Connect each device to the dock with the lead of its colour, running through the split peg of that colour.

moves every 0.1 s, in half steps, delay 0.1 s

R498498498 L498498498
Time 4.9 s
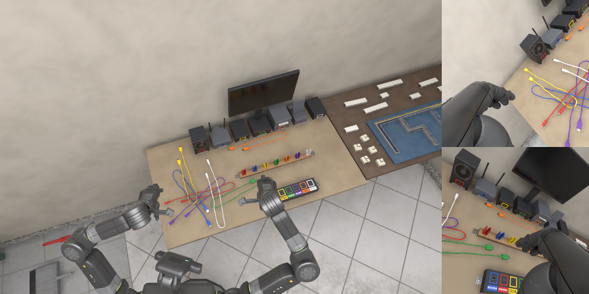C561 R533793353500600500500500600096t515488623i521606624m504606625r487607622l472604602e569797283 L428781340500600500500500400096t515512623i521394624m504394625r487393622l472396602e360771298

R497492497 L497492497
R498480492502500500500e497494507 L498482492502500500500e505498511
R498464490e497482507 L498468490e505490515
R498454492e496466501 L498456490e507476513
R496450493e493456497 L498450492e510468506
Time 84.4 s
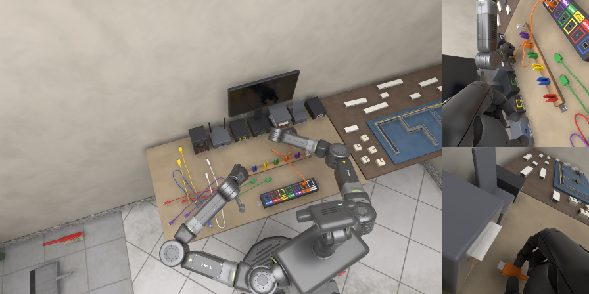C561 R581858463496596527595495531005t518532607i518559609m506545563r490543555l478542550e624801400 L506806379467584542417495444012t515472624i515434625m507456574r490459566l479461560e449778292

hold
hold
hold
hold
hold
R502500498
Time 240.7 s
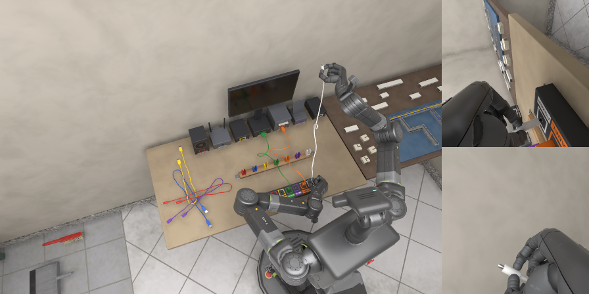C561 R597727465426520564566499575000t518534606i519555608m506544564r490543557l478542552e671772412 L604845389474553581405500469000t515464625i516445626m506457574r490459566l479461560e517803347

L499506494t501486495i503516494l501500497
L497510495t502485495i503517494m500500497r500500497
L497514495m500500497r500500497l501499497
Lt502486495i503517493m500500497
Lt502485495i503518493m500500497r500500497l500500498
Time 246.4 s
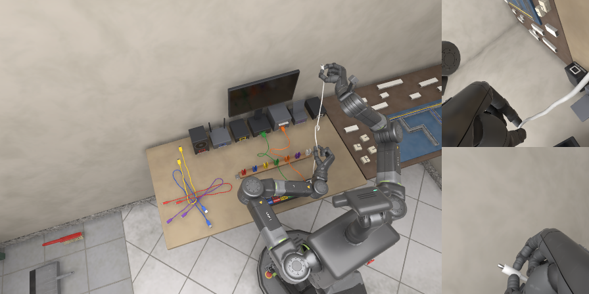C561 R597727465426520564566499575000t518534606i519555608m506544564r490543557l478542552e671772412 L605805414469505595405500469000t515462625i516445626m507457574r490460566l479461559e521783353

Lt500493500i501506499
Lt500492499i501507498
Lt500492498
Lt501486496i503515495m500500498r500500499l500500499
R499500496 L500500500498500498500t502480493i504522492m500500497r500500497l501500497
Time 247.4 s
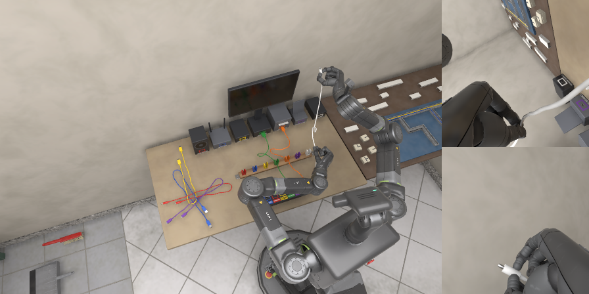C561 R596734466428522566567499574000t518534606i519555608m506544564r490543557l478542552e672775412 L605813417470526592405500469000t515459626i517448626m507456569r490460561l479461555e521783353

R497556505495504495500 L505554521449502484500m500500497r500499497l500500498
R495556505495504495500e508520498 L505554523449502483500m500500497l500499498
R495556505497504495500e510520498 L505554523451500482500m500500497r500499498l500499498e513504505
R495556505497504495500e508522498 L503554524451500484500r500499498e516524507
R495558507495504495500e506524499 L503556524449500484500m500499498l500499498e522542507
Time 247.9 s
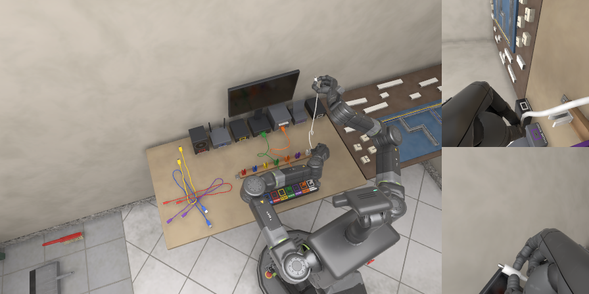C561 R596750468432528567570499572000t518534606i519555608m506544564r490543557l478542552e674781412 L607830423477567570405500469000t515459626i517448626m507456564r490459558l478460552e523782354

R495556507495504495500e504524499 L504554526451500482500r500499499e528552508
R497552505497504497500e505522497 L505552521457500483500m500499499r500499499l500499499e532546507
R498552500497502497500 L505552511471502490500r500499499
R499548496 L503550503485502495500r499499499
R499550496 L500552498
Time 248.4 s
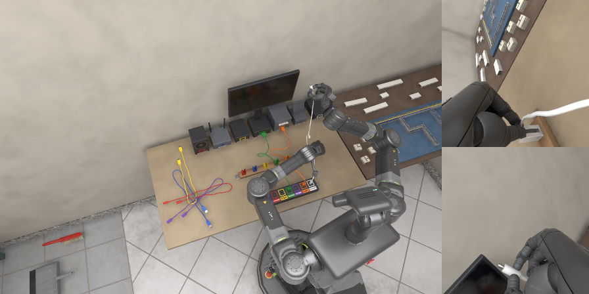C561 R595766470435533568572499570000t518534606i519555608m506544564r490543557l478542552e676787411 L609845428487590542405500470000t515459626i517448626m507455563r490458556l478458551e530793355

R498552498498502498500 L500546498e509542494
R495562503488506490500 L500530498e507538494
R494572510478508482500e482506504 L500514498e505526495
R497586515468512474500e475504506
R508594517465514471500e473504506
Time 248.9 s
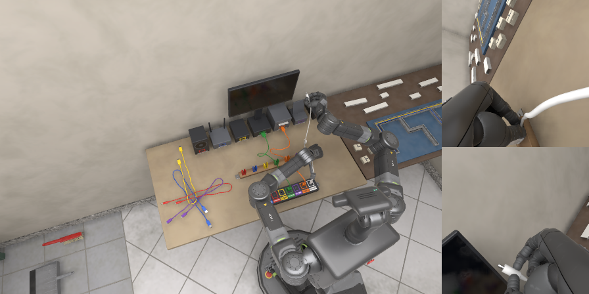C561 R595783472441546566575500566000t518534606i519555608m506544564r490543557l478542552e675792411 L609854428487591540405500470000t515459626i517448626m507455563r489457556l478458551e532802354

R526596517465514471500t500504499l501499500
R544582515470512474500i501495497
R545560511475508481500m500501500l501500500
R534540507483506487500
R517518502
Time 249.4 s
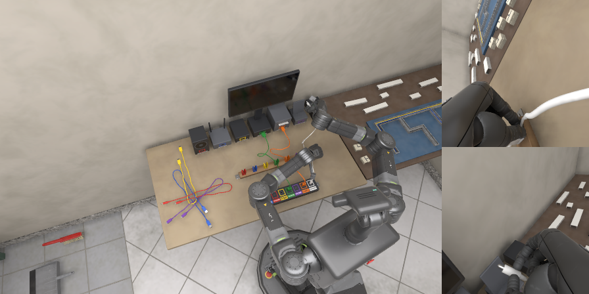C561 R604806476460574554581501558001t518534607i519555608m506545564r490543557l478541552e673795411 L609854428487591540405500470000t515459626i517448626m507455563r489457556l478458551e532802354

R504504499 L497498497
hold
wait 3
Lt501481493i503517493m500500501r500500501l500500501
Lt501495497i501505497m500501505r500501502l501502503
Lt500508499i499491500m500500506r501502506l501503505
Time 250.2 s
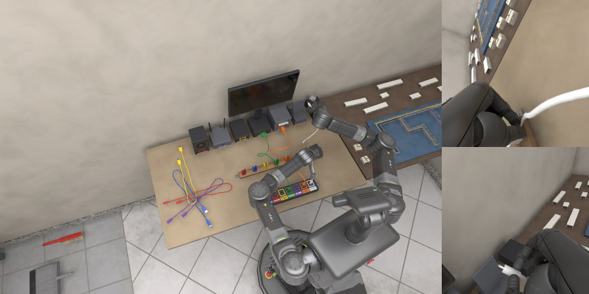C561 R606808476462576553582501557001t518534607i519555608m506545564r490543557l479542552e673795411 L609854428487591540405500470000t515459626i516448626m507455563r489458556l478458551e532802354

Lt500513499i499487500m500502508r500502509l501501504
Lt500514499i498487499m500502505r500501507l500501503
Lt500508499i499492499m500500505
Lt500502500i500498500m500500502r500500502l500500502
Lm500499502r500500501l501500502
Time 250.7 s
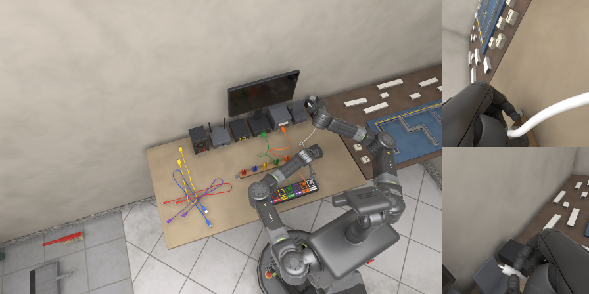C561 R606808476462576553582501557001t518534607i519555608m506545564r490543557l479542552e673795411 L609854428487591540405500470012t515473624i515434625m507457573r490460565l478461556e532802354

hold
Ll501500502
L500480498
L499456496
R502498498 L490428492500498500500
R505502497498502498500 L479408486
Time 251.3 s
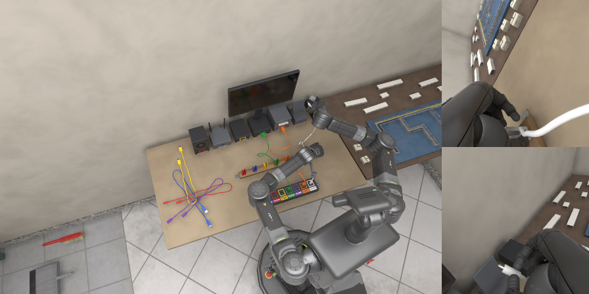C561 R606808477462576553582501557001t518534607i519555608m506545564r490543557l479542552e673795411 L609849428487591540405500470012t515472624i516434625m507456574r490460566l479461559e531800354

R514510497 L456410475502498500500
R522518497496504499500 L428428461502496500500
R530522497494504499500 L409440450e411466458
R530522497494504499500 L407446449502496502500
R533524499494504499500 L404446447502496502500
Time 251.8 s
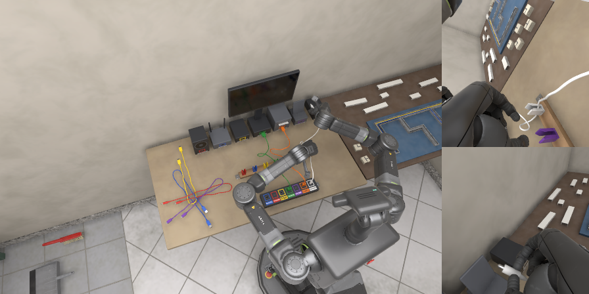C561 R611813476464578551583502555001t518534607i519555608m506545564r490543557l479542552e676796410 L592829420486590542406501467012t515472624i516434625m507456574r490460566l479461559e516790349

R533524499494506499500 L406448447500496502500
R533530499492506500500e519500494 L405448449500494502500
R534536499489506498500 L403450448502494500500
R538546498487508495500 L402456446502494500500
R542560497484512493500 L402460444502492502500e438480415
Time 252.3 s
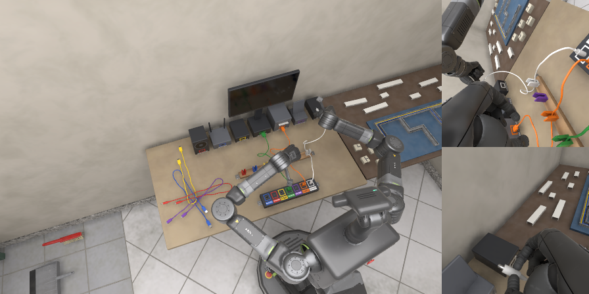C561 R620822477467582547586506550001t518534607i519555608m506545564r490543557l479542552e682797408 L567815406484589543407501463012t515472624i516434625m507456574r490460566l479461559e494784332

R549576498479514490500 L404466445505490503500e446482414
R553590497477514489500 L411472448504490501500e452488410
R550596495475516487500 L417480451504490501500
R548596496475516487500 L427484455504490501500
R540582495479514488500t501505498 L440490462504490501500
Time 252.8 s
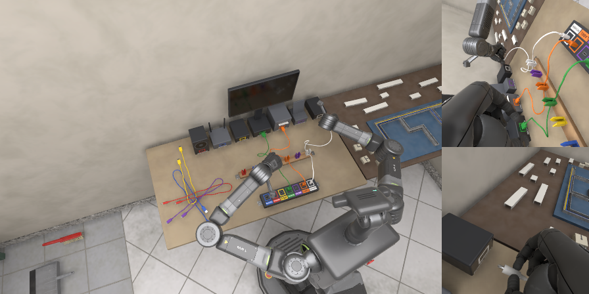C561 R634845475481593532593506537001t518534607i519555608m506545564r490543557l479542552e684802406 L544808393479586546411502455012t515472624i516434625m507456574r490460566l479461559e480781309

R532562497483510489500t501504498i501496497 L455492471
R520536498490506494500t501505498 L471494482502496502500
R508514498495502497500t501504498
L499500496
R500496498
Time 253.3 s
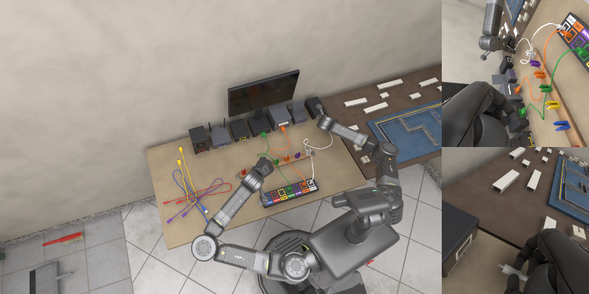C561 R640858475488597522595504531001t519535606i519556608m506545564r490543557l479542552e682807405 L535807388476585547413503451012t515472624i516434625m507456574r490460566l479461559e476781297

hold
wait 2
R502496500
hold
hold
R498496502
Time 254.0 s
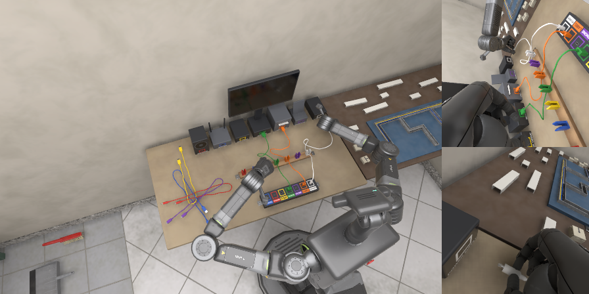C561 R640857475489597522595504531001t519535606i519556608m506545564r490543557l479542552e682807405 L535807388476585546413502451012t515472624i516434625m507456574r490460566l479461559e476781298

R494498520502498502500t500505498i501494497
R486498538504494501500t500506498m500500499r500500499
R483498545504494501500e468492513
R485496542504496501500l500500499
R491496524t501507496i502492495
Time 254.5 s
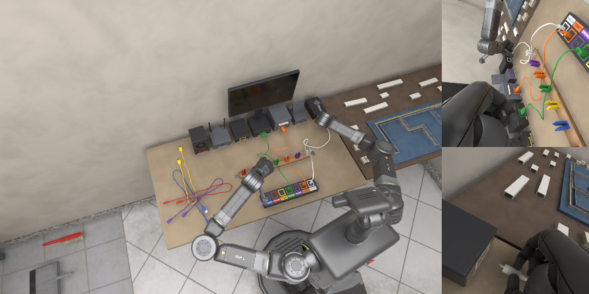C561 R638858483487596524594504534000t519535607i519556608m506545563r490543557l479542552e677806407 L535807388476585546413502451012t515472624i516434625m507456574r490460566l479461559e477781298

Rt500506497i501493496m500500499
Rt500505498i501494496
hold
R502498498
hold
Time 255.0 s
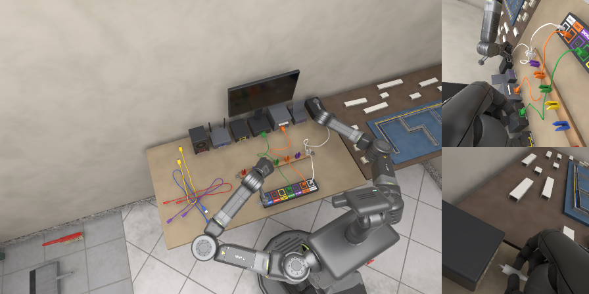C561 R637858485487596525594504535000t518535606i519556608m506545562r490543556l478542551e675806408 L535807388476585547413502451012t515472624i516434625m507456574r490460566l479461559e476781298

hold
R500500498
hold
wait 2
R499496504507498503500
R496494511513496503500
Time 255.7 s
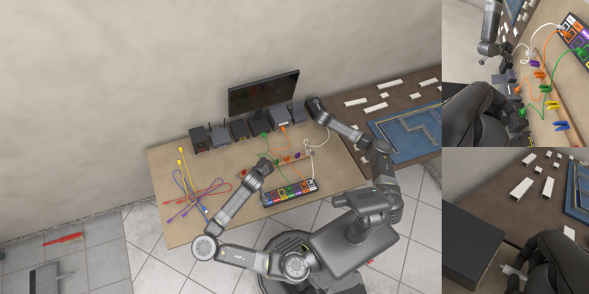C561 R637858485487596525594504534000t518535606i519556608m506545562r490543556l478542551e675806408 L535807388476585546413502451012t515472624i516434625m507456574r490460566l479461559e476781298

R497494513511498504500
R496496511
R496496509
R496496509
Rt501506497i501493496
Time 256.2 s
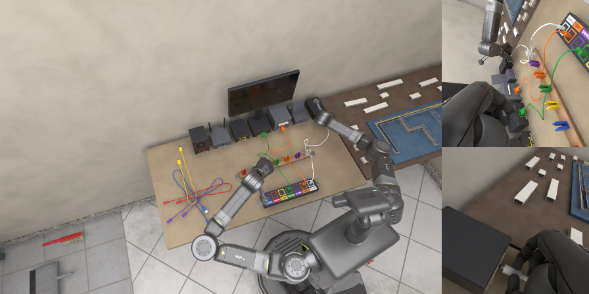C561 R636858489484594531593504536000t518535606i519556608m506545562r490543556l478542551e674806408 L535807388476585546413502451012t515472624i516434625m507456574r490460566l479461559e476781298

Rt502507497i502492496
Rt503509496i502491494
Rt503510496i502490494
Rt503511495i502489493
R496496501500502500500t503516492i503485490
